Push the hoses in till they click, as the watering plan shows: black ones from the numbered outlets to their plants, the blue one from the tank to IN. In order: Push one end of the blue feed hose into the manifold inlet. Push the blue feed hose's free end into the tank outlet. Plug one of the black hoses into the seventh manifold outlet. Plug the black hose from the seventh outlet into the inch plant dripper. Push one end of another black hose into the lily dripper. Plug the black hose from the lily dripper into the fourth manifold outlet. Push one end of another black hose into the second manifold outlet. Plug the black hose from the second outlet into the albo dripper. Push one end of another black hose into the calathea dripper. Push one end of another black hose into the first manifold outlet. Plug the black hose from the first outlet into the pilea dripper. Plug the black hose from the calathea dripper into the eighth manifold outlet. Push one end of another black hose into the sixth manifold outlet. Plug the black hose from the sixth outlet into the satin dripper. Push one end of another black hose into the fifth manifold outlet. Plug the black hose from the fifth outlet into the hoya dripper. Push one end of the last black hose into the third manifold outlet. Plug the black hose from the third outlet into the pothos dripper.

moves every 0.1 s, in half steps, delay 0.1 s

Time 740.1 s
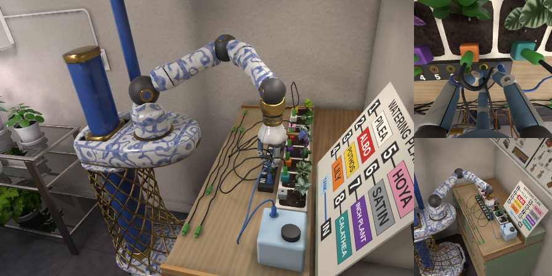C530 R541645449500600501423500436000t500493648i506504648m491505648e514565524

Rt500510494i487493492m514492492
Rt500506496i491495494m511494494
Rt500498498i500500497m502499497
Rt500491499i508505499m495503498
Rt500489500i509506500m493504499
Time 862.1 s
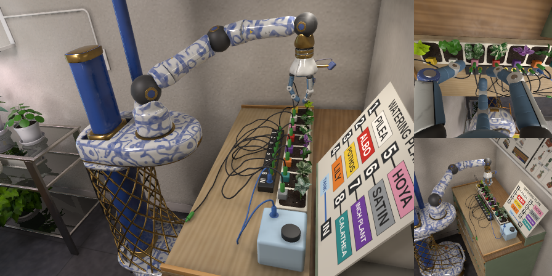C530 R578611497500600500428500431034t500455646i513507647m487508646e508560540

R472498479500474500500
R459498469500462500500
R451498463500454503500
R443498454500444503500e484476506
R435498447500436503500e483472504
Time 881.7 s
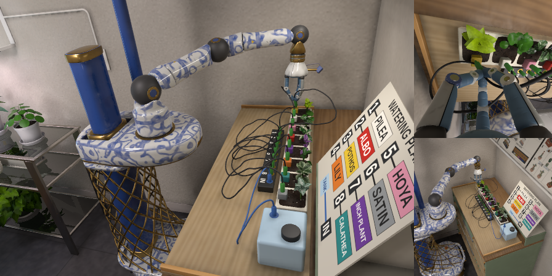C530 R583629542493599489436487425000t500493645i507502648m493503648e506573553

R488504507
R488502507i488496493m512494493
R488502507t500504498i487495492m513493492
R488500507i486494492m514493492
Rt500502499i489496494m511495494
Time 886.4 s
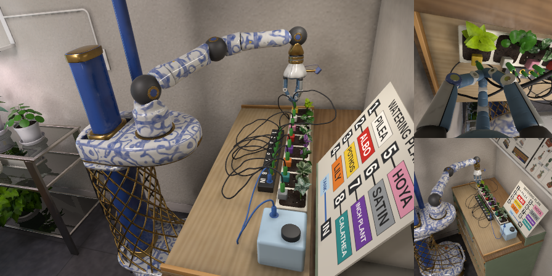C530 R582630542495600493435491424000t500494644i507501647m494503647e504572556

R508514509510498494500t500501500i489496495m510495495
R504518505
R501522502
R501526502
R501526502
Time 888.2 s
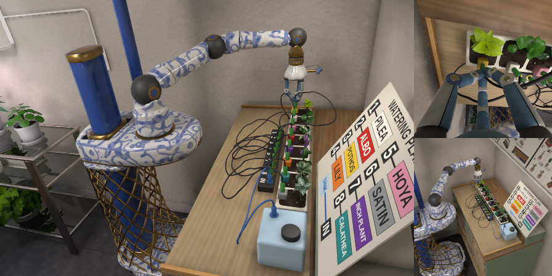C530 R584631544500600500436500423000t500493645i508501648m493503648e503570556

R500498500i483494490m515492490
Rt500506497m516492490
Rt500504498i486496492m513494492
R500500500t500497500i496502496m503500496
Rt500491502i505507498m494505498
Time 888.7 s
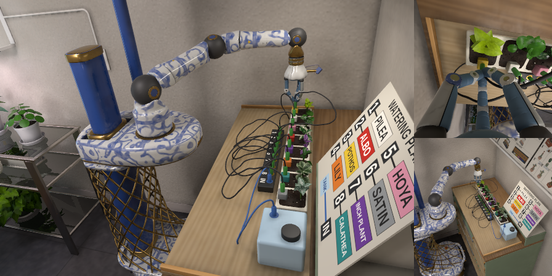C530 R584631544500600500436500423000t500493645i508501648m494502648e503570556

R500500500t500489502i508508499m491506499
Rt500491502i508508499m491506499
Ri506506500m494504500
Ri502502500m498502500
hold
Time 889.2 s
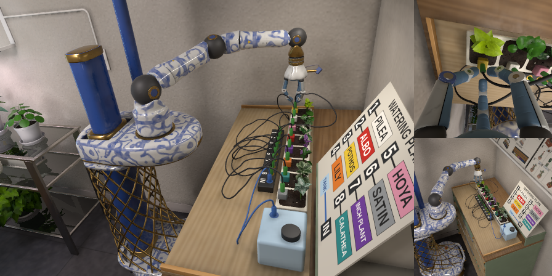C530 R584631544500600500436500423019t500482647i516509646m485509646e503570556

Rm501500500
hold
hold
R500476500t500496500i503502500m496502500
R503450503t500490500i508504500m491504500
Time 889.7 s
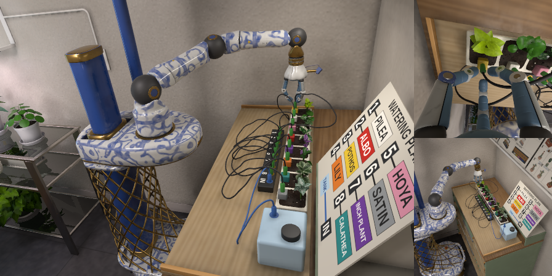C530 R584631544500600500436500423020t500482647i516509646m485509646e503570556

R510428512t500487500i511506500m488506500e512482474
R518422522
R518428522
R512438514
R505464506
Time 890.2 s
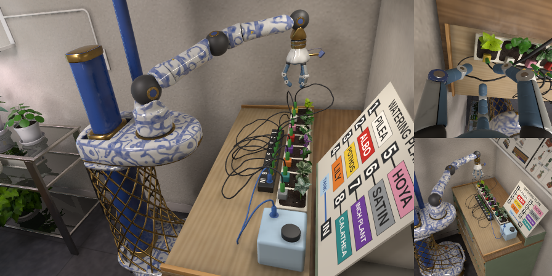C530 R587614547500600499436499423045t500469647i526515646m473515646e506565548

R501488502
hold
hold
hold
Rt500487500i494497502m506497502
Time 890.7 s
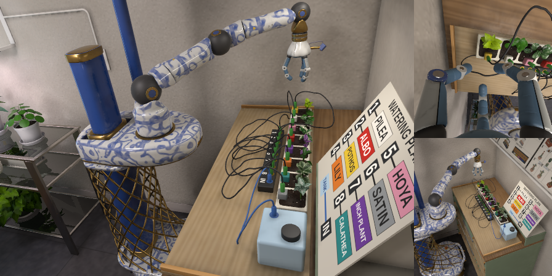C530 R588609548500600500436500423046t500468647i527516646m473515646e508564545

hold
hold
Ri492495500m508496500
Ri491495499m508495499
Rt500499500m508495499
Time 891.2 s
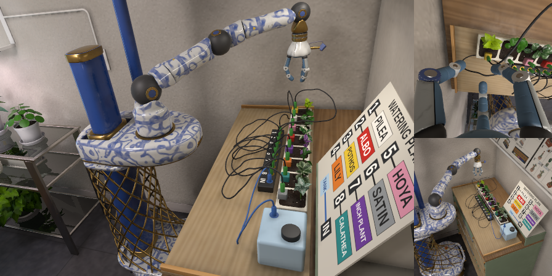C530 R588609548500600500436500423046t500456647i521512648m479512648e508564545

Rm505497499
Ri498499499
hold
hold
hold
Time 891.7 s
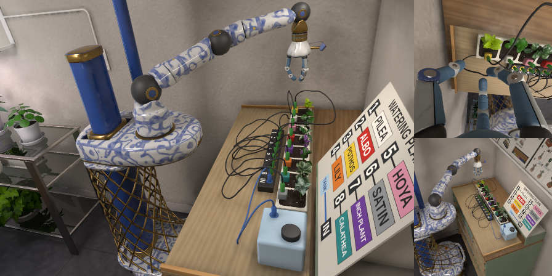C530 R588609548500600500436500423035t500455647i513508647m486508647e508564545

hold
R482486507t500510500i517510500m483510500
R462474511t500504500i522512500m479512500
R437464508500496500500t500499500i524513500m477513500
R422462497500490500500t500494500e425458573
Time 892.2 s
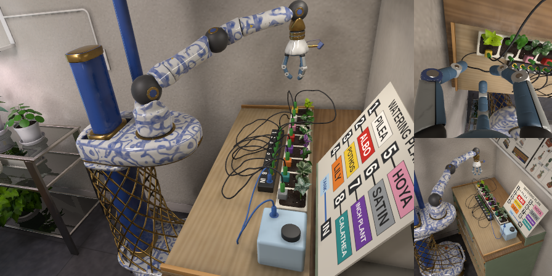C530 R584606549500600500436500423047t500461647i524514647m476514647e504561550

R408464483498480501500m492505499e416456568
R400468471498474501500e414454556
R397472466498472501500i501501500e415454545
R400474464497472503500
R408476467498472504500
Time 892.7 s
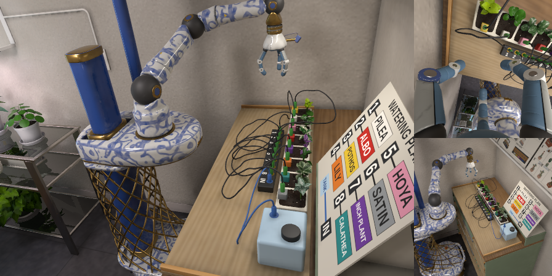C530 R561598545501600501451502413073t500455647i539522647m461523647e481549566

R419480471498476504500
R435484476498480504500
R452488483497486503500
R473494489
R492498496498498501500
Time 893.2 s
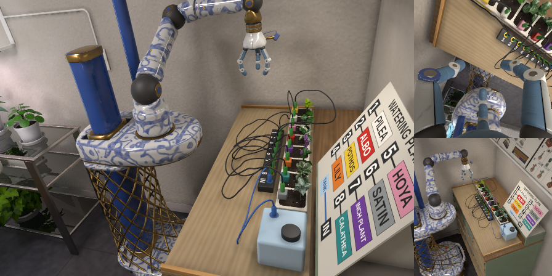C530 R541594538500600501469501405074t500455647i539522647m461523646e465539568

hold
hold
hold
hold
hold
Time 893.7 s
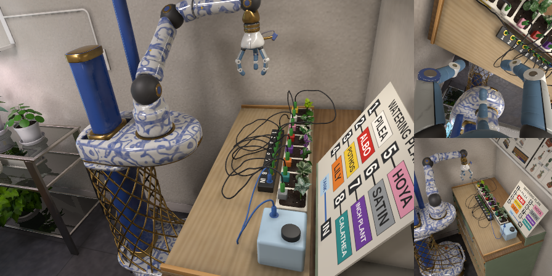C530 R540594538500600500470500405074t500455647i539522647m461523646e464539568

hold
hold
hold
hold
hold
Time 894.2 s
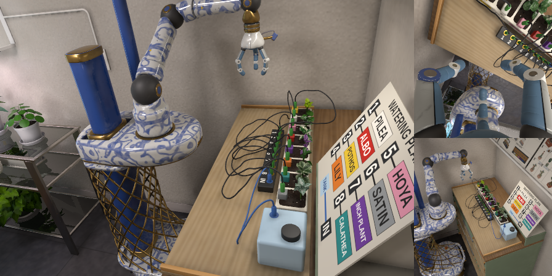C530 R540594538500600500470500405074t500455647i539522647m461523646e464539568

done
